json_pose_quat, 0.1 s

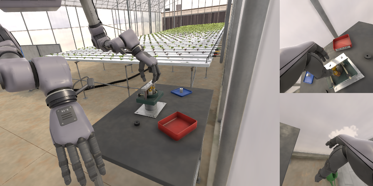R 623 -5 134, 0 0 -100, 100 0 0, 96, tips 15 -12 123, 26 105 124, 5 106 125, -16 106 122, -40 102 103. L 363 378 167, 0 0 -100, -89 -45 0, 35, tips 14 -22 124, 23 -72 126, 5 -72 126, -11 -40 66, -27 -38 59. Camera 928 -34 412, -77 48 -41, 56 83 -8
{"right": {"position": [0.623, -0.005, 0.134], "rotation": [0.000, -0.707, -0.707, 0.000], "gripper": 0.096, "thumb": [0.015, -0.012, 0.123], "index": [0.026, 0.105, 0.124], "middle": [0.005, 0.106, 0.125], "ring": [-0.016, 0.106, 0.122], "little": [-0.040, 0.102, 0.103]}, "left": {"position": [0.363, 0.378, 0.167], "rotation": [0.001, 0.853, -0.522, 0.001], "gripper": 0.035, "thumb": [0.014, -0.022, 0.124], "index": [0.023, -0.072, 0.126], "middle": [0.005, -0.072, 0.126], "ring": [-0.011, -0.040, 0.066], "little": [-0.027, -0.038, 0.059]}}

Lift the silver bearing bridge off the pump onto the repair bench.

{"right": {"position": [0.623, -0.006, 0.134]}, "left": {"position": [0.363, 0.377, 0.152], "rotation": [0.000, 0.853, -0.521, 0.001], "little": [-0.028, -0.037, 0.059]}}
